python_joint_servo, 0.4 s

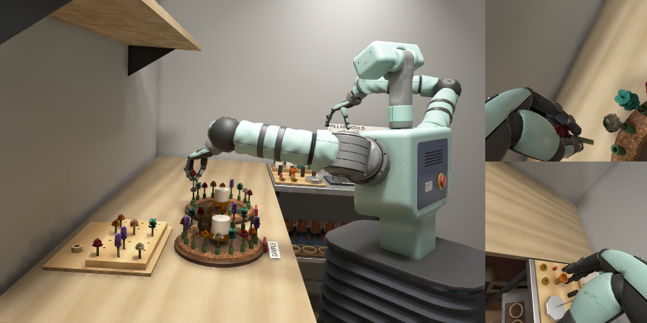R joints 16 130 5 110 131 -63 46, 456 -364 310, 0 0 -100, 100 0 0, 81, tips 13 -10 103, 18 89 104, 3 90 105. L joints 91 55 -78 88 86 -105 114, 628 248 126, -2 18 -98, -88 -47 -7, 1, tips 13 -33 104, 20 -46 105, 5 -47 106. Torso joints 224. Base. Camera -383 1085 454, 67 -71 -20, -72 -69 7
right.servo_j([0.278, 2.263, 0.086, 1.925, 2.287, -1.098, 0.810])
right.gripper.move(0.081)
right.move_thumb(0.013, -0.010, 0.103)
right.move_index(0.018, 0.089, 0.104)
right.move_middle(0.003, 0.090, 0.105)
left.servo_j([1.592, 0.959, -1.363, 1.530, 1.493, -1.831, 1.984])
left.gripper.move(0.001)
left.move_thumb(0.013, -0.033, 0.104)
left.move_index(0.020, -0.046, 0.105)
left.move_middle(0.005, -0.047, 0.106)
torso.move(0.224)
base.move(0.000, 0.000, 0.000)

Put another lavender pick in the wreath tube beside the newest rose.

left.servo_j([1.572, 0.951, -1.369, 1.530, 1.467, -1.815, 1.992])
left.gripper.move(0.002)
left.move_thumb(0.012, -0.032, 0.104)
left.move_middle(0.005, -0.047, 0.105)
